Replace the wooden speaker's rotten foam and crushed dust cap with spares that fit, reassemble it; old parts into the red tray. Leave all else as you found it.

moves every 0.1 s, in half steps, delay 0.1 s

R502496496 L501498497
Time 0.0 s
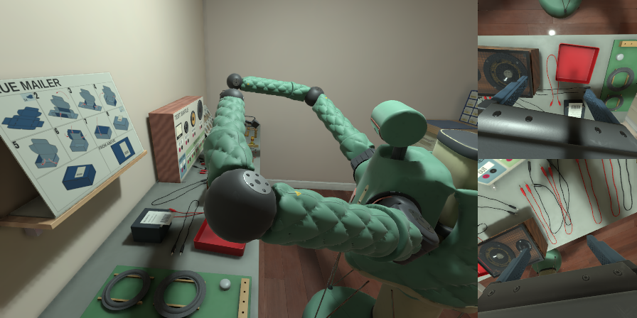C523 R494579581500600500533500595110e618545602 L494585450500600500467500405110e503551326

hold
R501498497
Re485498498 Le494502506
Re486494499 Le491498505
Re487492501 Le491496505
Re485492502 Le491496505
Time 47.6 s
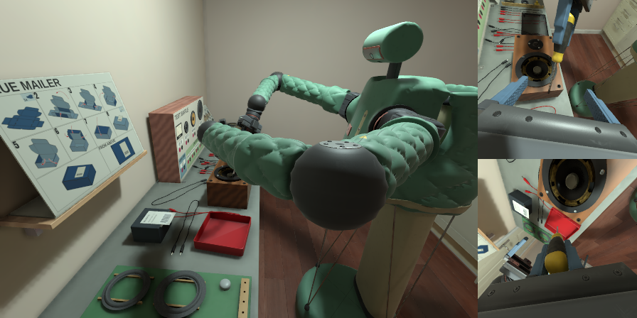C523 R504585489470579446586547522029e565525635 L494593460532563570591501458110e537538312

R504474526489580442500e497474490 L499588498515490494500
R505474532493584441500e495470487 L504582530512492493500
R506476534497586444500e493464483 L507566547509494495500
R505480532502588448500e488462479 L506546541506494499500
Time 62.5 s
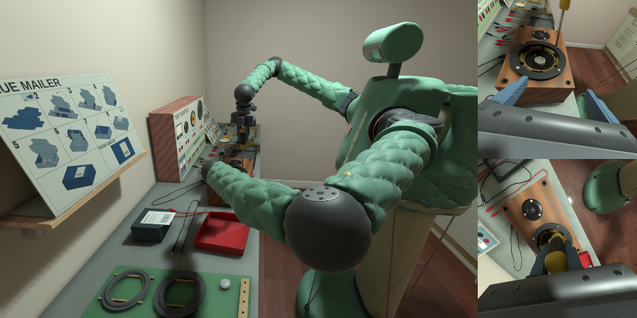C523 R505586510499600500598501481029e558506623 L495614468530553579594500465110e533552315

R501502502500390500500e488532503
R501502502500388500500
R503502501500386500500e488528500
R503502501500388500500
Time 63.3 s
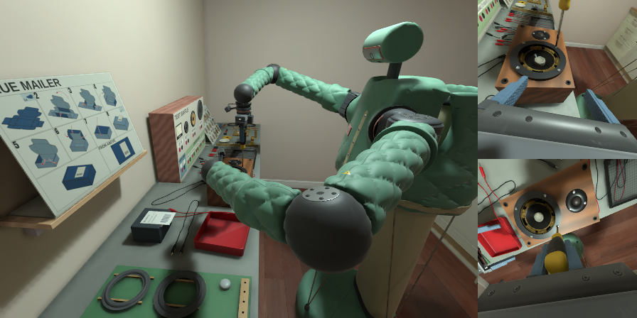C523 R505586510500600500510500600029e556516625 L495614468530553579594500465110e533552315

R503502501500386500500e489524497
R503502501500390500500
R503496501500420500500
R504488502
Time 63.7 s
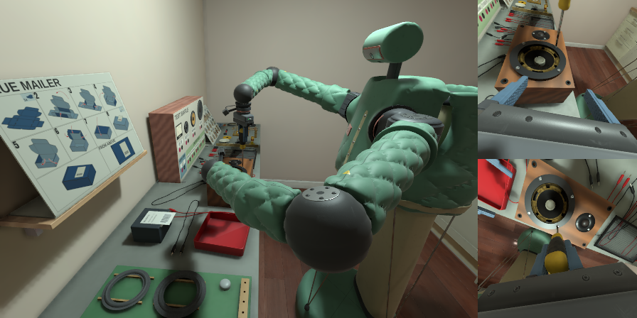C523 R505586510500600501441500581029e555519625 L495614468530553579594500465110e533552315

R502486503498524501500e500496500
R504488502498576501500e500486496
R503494501500602500500e498482492
R503496501500608500500
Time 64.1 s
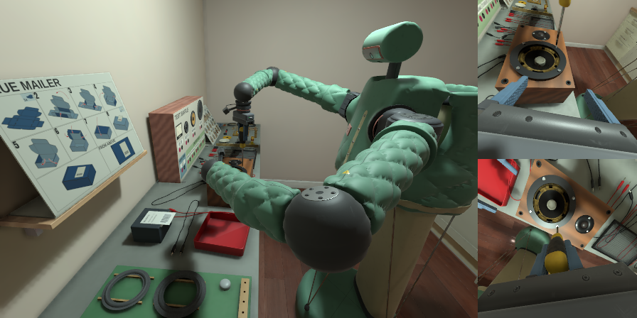C523 R506584510500600500462500592029e556516625 L495614468530553579594500465110e534551315

R501498502498608501500e499490494
R502498503498608501500
R504496502500608500500e498484492
R504496502500612500500
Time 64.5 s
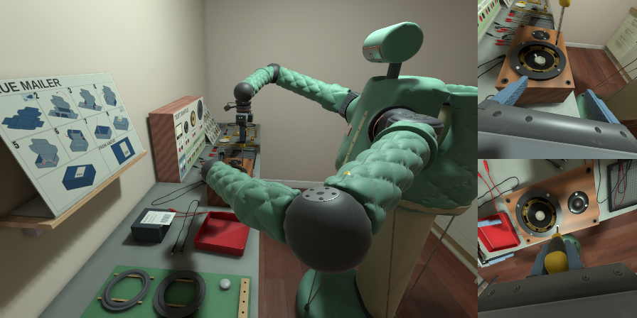C523 R505584510500600499542500591029e557512624 L495614468530553579594500465110e534552315

R503496501500610500500e497482490
R504498502500612500500
R504498502501608502500e498480489
R503496501501610502500
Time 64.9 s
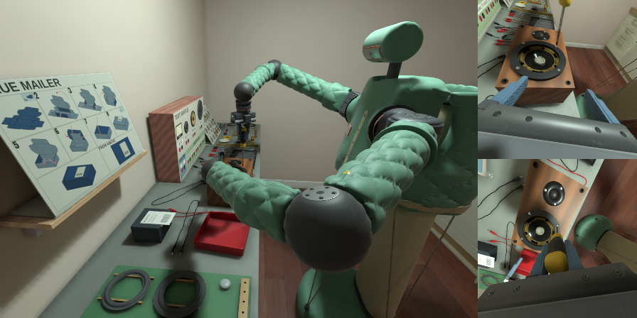C523 R505584510500600500592500539029e557508624 L495614468530553579594500465110e534551315

R503496501500612500500e497480488
R502496503498610501500
R502496503499610503500e497480488
R504498502501610502500
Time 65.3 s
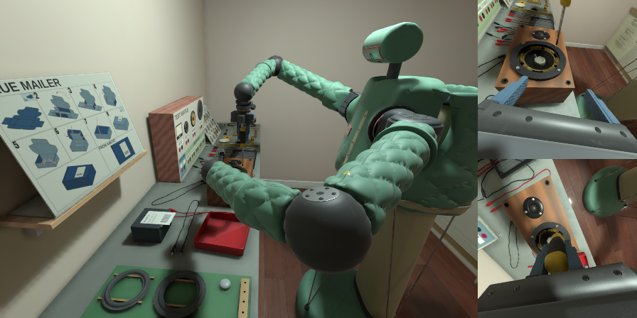C523 R505584510500600500590500457029e559503622 L495614468530553579594500465110e534552315

R503498501500610500500e496476481
R503498501500608500500
R503494501500610500500e497476483
R504496502500612500500
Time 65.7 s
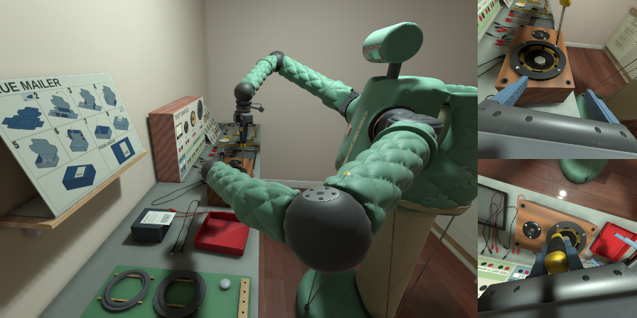C523 R506584510500600501518501402029e560494619 L495614468530553579594500465110e534552315

R504496502501610502500e498472480
R503498501501610502500
R503496501500608500500e498470478
R503496501498582501500
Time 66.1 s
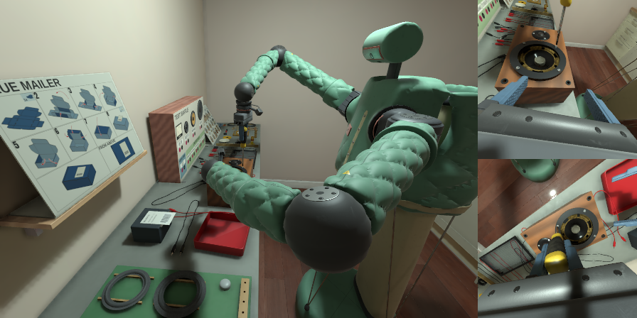C523 R506584510500600501439501421029e561486615 L495614468530553579594500465110e534552315

R504496502500534500500
R502498503500508500500
hold
hold
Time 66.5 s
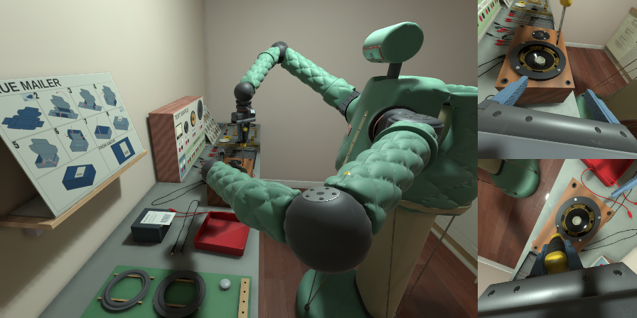C523 R506584510500600501420501439029e562485614 L495614468530553579594500465110e533552315

hold
hold
R504496502
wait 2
R502500503
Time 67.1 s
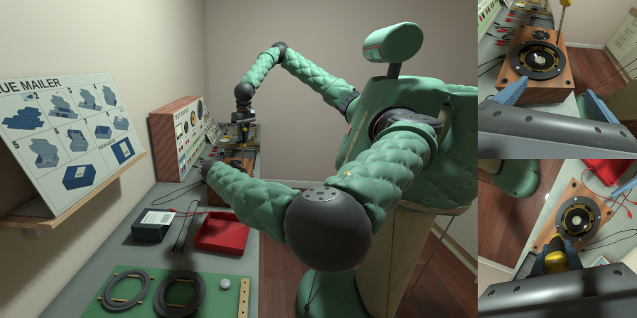C523 R506584510500600501421500439029e562485614 L495614468530553579594500465110e534552315

R501506502
R503512501
R504508502
R504502502500494500500
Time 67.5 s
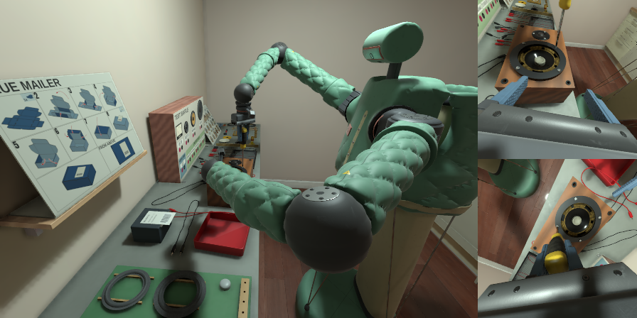C523 R505586510500600501421500439029e561486614 L495614468530553579594500465110e533552315

R504502502500454500500
R504502502500412500500e483536507
R502502503500394500500
R504502502500390500500e483542510
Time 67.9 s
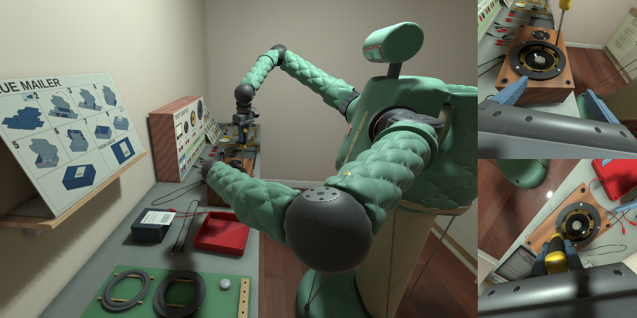C523 R505586510499600501445500416029e561489616 L495614467530553579594500465110e533552315

R504502502500388500500
R504502502500386500500e483540507
R502502503502388499500
R504502502502388499500e484538505
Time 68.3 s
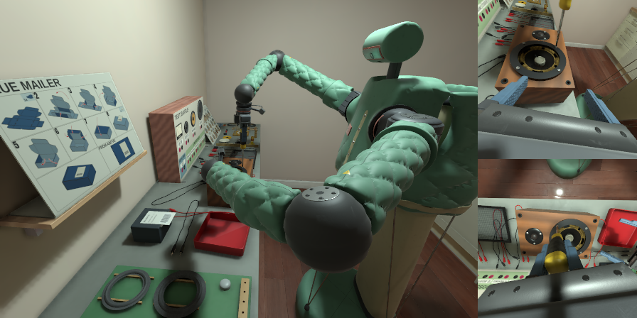C523 R505586510499600500535500406029e559498620 L495614468530553579594500465110e533551315

R502502503500388500500
R502502503500388500500e486536504
R502502503500390500500
R504502502501388502500e487532501
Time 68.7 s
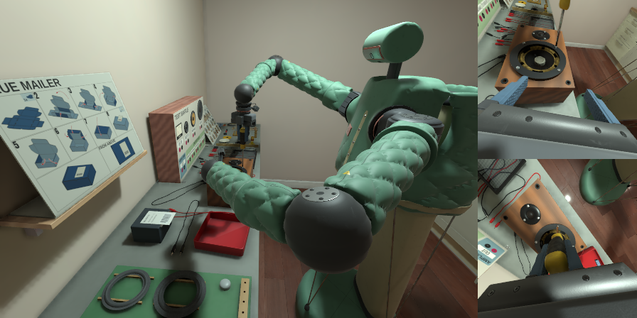C523 R505586510500600499593500464029e558504623 L495614468530553579594500465110e533551315

R504502502501388502500
R501502502502390499500e486530499
R501502502502388499500
R503502501501390502500e487526498
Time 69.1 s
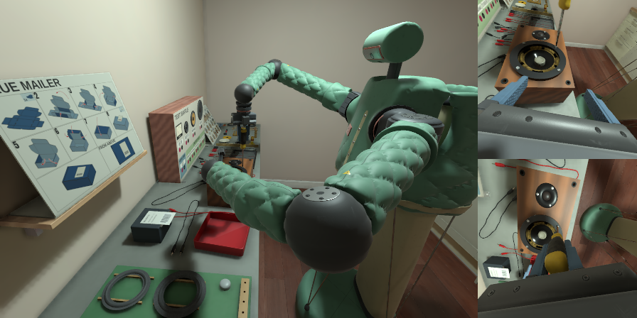C523 R505586510500600499589500545029e557510624 L495614468530553579594500465110e533552315

R504502502500388500500
R504502502500390500500e487530498
R504502502500388500500
R503502501500390500500e487528498
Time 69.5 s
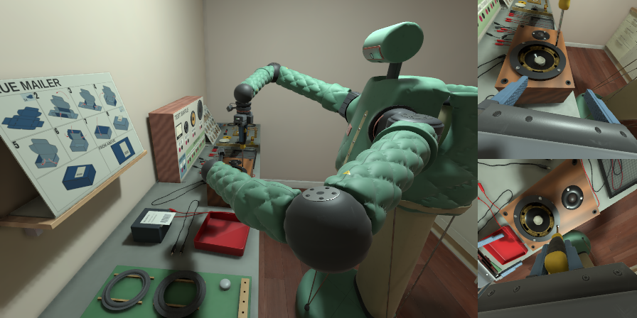C523 R505586510500600499535501594029e557513625 L495614468530553579594500465110e533552315

R503502501500388500500
R503502501500388500500e489524497
R504502502500394500500
R504502502500430500500
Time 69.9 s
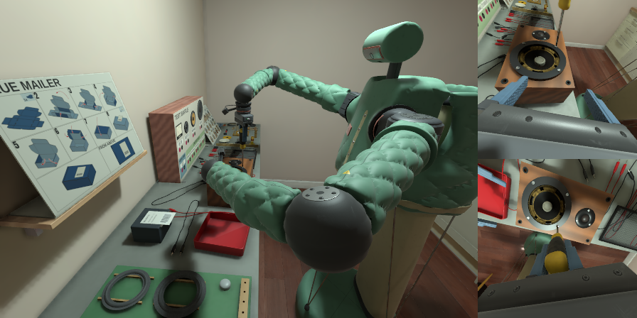C523 R505586510500600500455500589029e556517625 L495614468530553579594500465110e533552315

R504502502500472500500
hold
hold
R501494502
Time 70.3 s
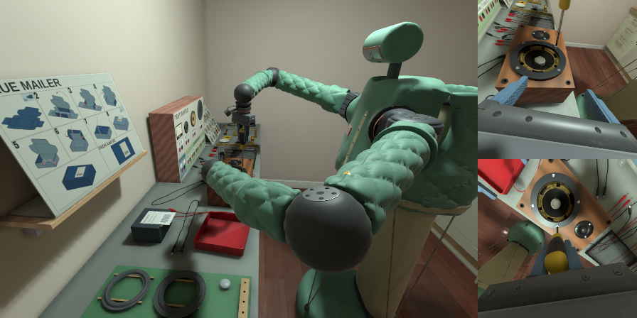C523 R505586510500600500429500571029e555519625 L495614468530553579594500465110e533552315

R501486502
R504486502
R504492502500508500500
R504496502500546500500e496492493
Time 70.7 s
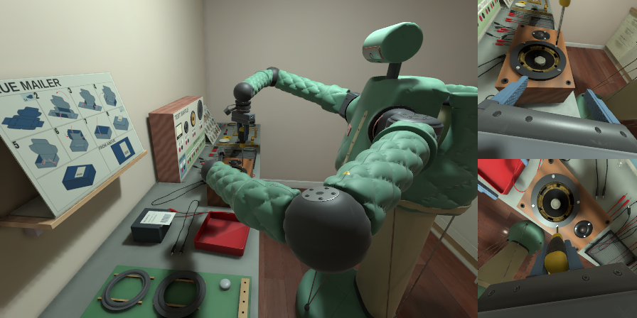C523 R505584510500600500429500571029e555518625 L495614468530553579594500465110e534552315

R503498501500588500500
R503496501498606501500e499486494
R501496502498610501500
R502496503500610500500e499486494
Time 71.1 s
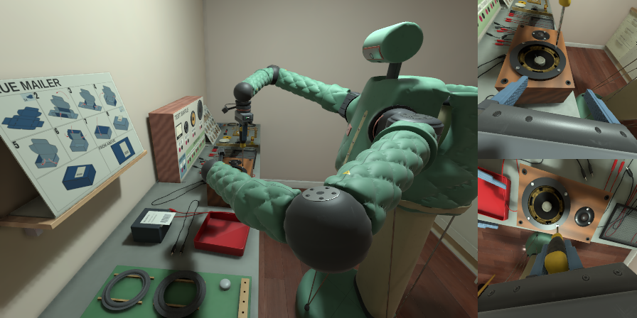C523 R505584510500600500487500599029e556514625 L495614468530553579594500465110e534551315

R504498502500612500500
R503498501501610502500e498482492
R503496501501610502500
R504496502500612500500e499480491
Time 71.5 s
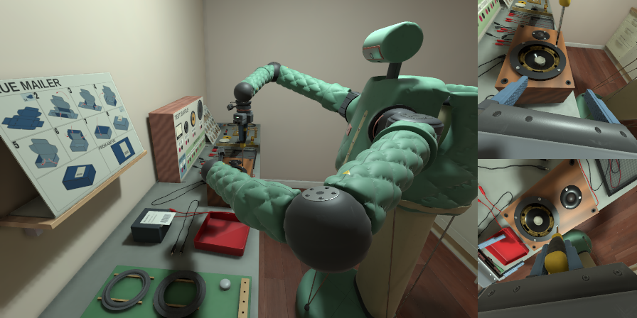C523 R505584510500600500565500576029e557509624 L495614468530553579594500465110e534551315

R504498502498610501500
R501496502498608501500e498480489
R504496502500608500500
R504496502500610500500e496480486
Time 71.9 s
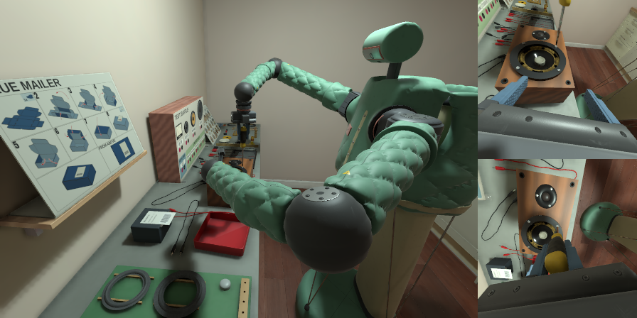C523 R505584510500600499600500503029e559503622 L495614468530553579594500465110e534551315

R503498501501612502500
R503496501501612502500e497476483
R504496502500608500500
R504496502500610500500e498476485
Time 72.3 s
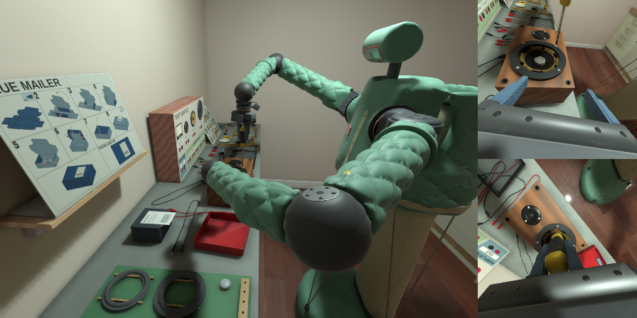C523 R505584510499600500568501426029e560497620 L495614468530553579594500465110e534552315

R503498501498608501500
R503498501501612502500e496474481
R504498502500612500500e498468478
R503496501500608500500
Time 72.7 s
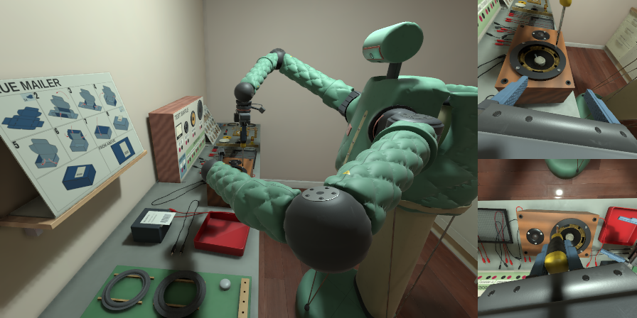C523 R506584510500600501491501400029e561490617 L495614468530553579594500465110e534552315

R503496501500610500500
R501498502501608502500e497470476
R502504503500570500500
R504510502500524500500
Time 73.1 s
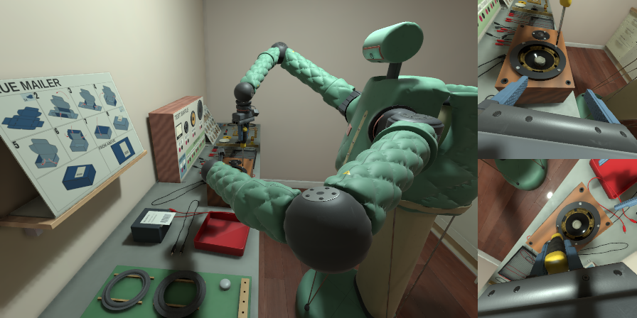C523 R505584510500600501427500431029e562484614 L495614468530553579594500465110e534552315

R504510502
R504504502500496500500
R504502502500458500500
R504502502502414499500e482538508
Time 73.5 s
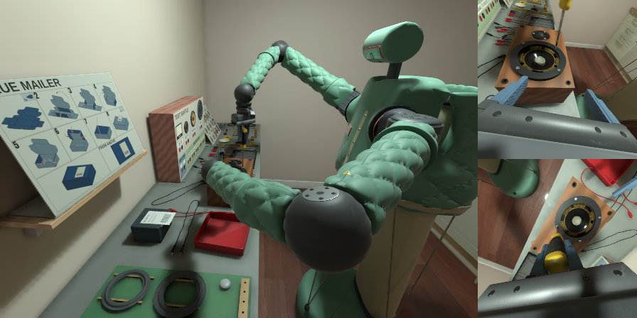C523 R506586510500600500421500439029e562484613 L495614468530553579594500465110e533552315

R502502503502392499500
R502502503499390498500e482544513
R502502503499386498500
R504502502500388500500e483542510
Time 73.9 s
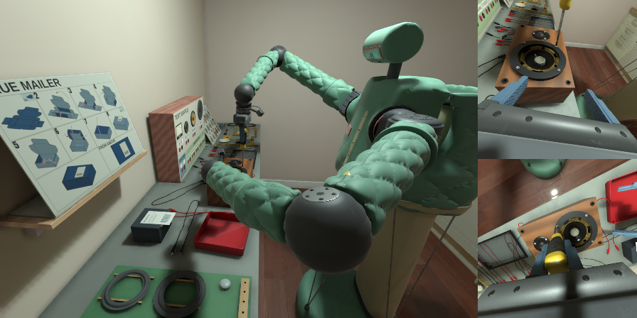C523 R505586510500600500493500400029e560493618 L495614468530553579594500465110e533551315

R504502502500390500500
R504502502502388499500e483542507
R504502502502388499500e485538506
R502502503500386500500e487536505
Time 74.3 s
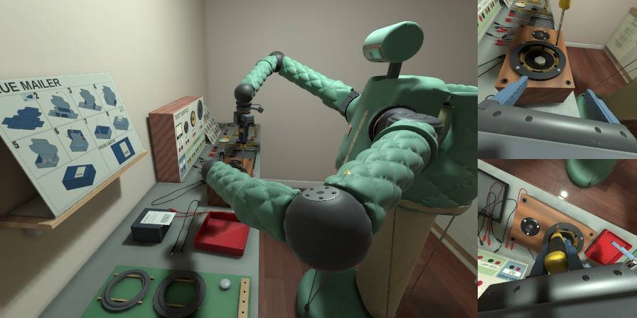C523 R505586510499600500569501428029e559500621 L495614468530553579594500465110e533552315

R502502503500388500500
R502502503500388500500e487536505
R502502503500388500500
R504502502500386500500e487532501
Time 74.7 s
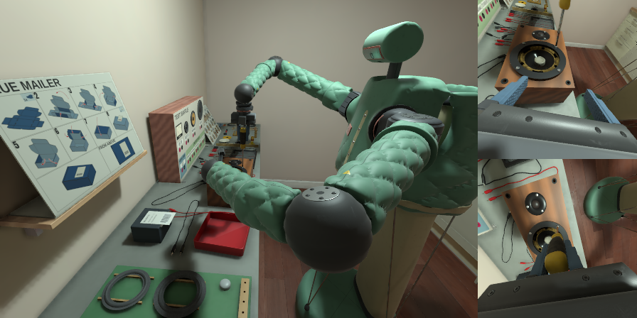C523 R505586510500600499600500503029e558506623 L495614468530553579594500465110e533551315

R504502502500388500500
R503502501502388499500e486530499
R501502502502388499500
R502502503500388500500e488532500
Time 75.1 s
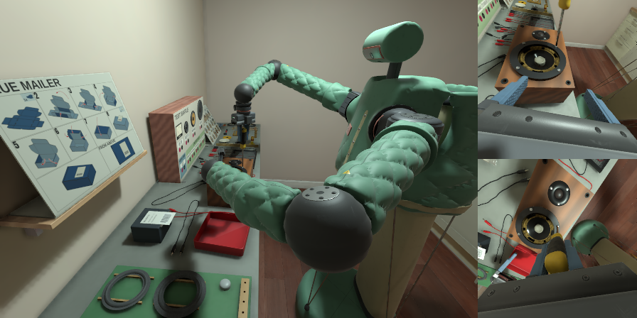C523 R505586510500600500565500576029e557511624 L495614468530553579594500465110e533552315

R504502502500386500500
R504502502500388500500e488528500
R504502502500388500500
R504502502500388500500e489526497
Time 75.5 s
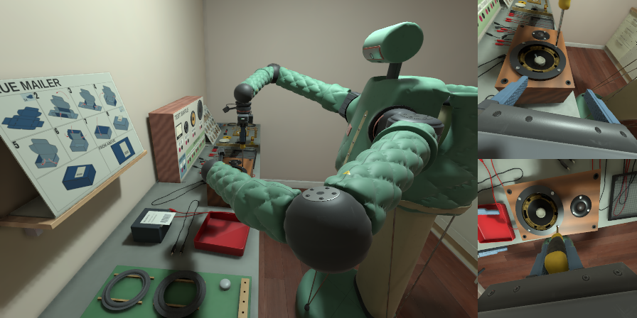C523 R505586510500600500486500599029e556515625 L495614468530553579594500465110e533551315

R503502501500390500500
R501502502500426500500
R502502503500470500500
R504502502500492500500
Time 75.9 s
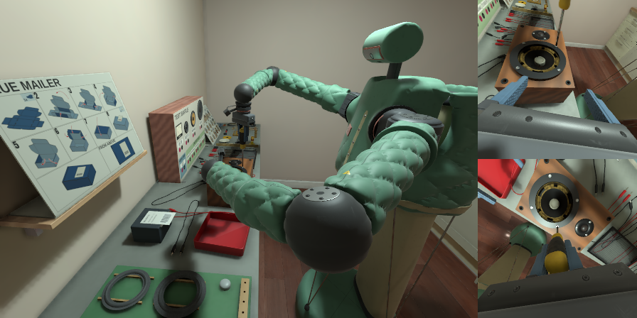C523 R505586510500600500430500572029e555518625 L495614468530553579594500465110e533552315

hold
hold
R502494503
R502486503
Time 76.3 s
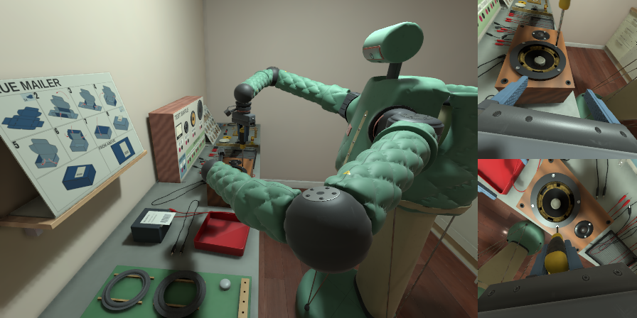C523 R505585510500600500429500571029e555518625 L495614468530553579594500465110e533552315

R504486502
R504492502500508500500e496498498
R503496501500546500500e496490493
R503496501500588500500
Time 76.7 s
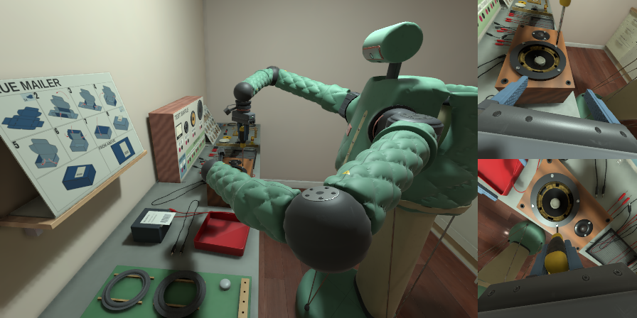C523 R505584510501600500440500580029e556516625 L495614468530553579594500465110e534551315

R503496501498606501500e499488494
R501498502499610503500
R502496503500612500500e498484492
R504498502500610500500
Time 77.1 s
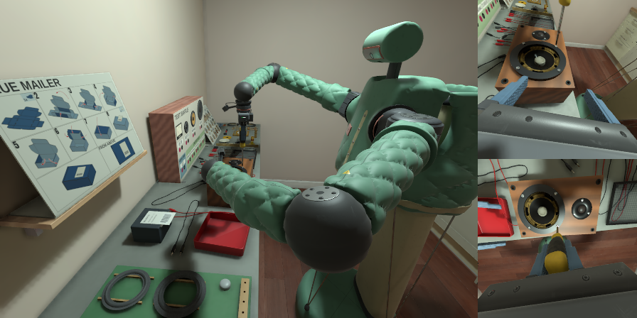C523 R505584510500600500518500598029e557512624 L495614468530553579594500465110e534551315

R503496501500610500500e499480491
R504498502498610501500
R502496503499608503500e499484491
R502496503500610500500
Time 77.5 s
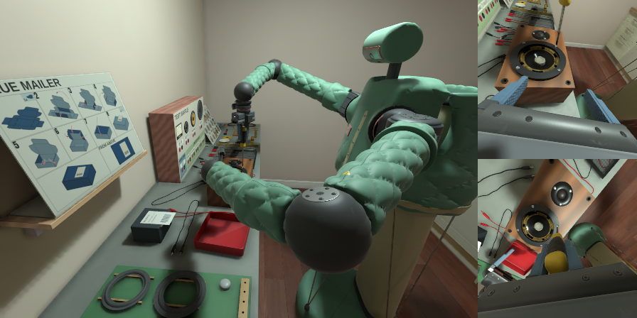C523 R505584510499600499585501553029e558507623 L495614468530553579594500465110e534552315

R503496501500612500500e496478486
R503498501500612500500
R503496501500610500500e496478486
R504496502501612502500
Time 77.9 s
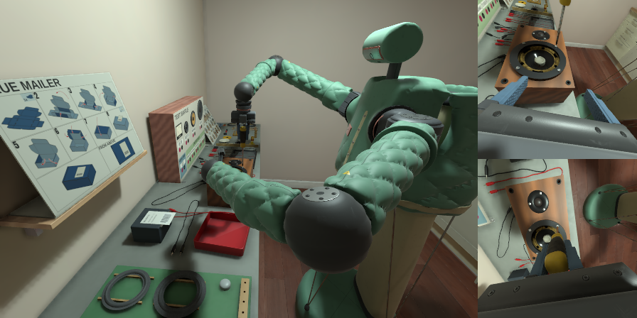C523 R505584510500600500596500471029e559501621 L495614468530553579594500465110e534552315

R504496502501612502500e498476485
R504498502500612500500
R503496501498608501500e499472482
R503498501501610502500
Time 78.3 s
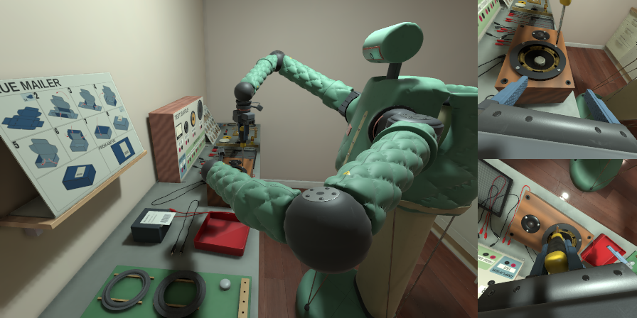C523 R506584510500600500551500414029e560496620 L495614468530553579594500465110e534552315

R504496502500610500500
R504496502500612500500e498474480
R504498502500608500500
R503496501501610502500e498468473
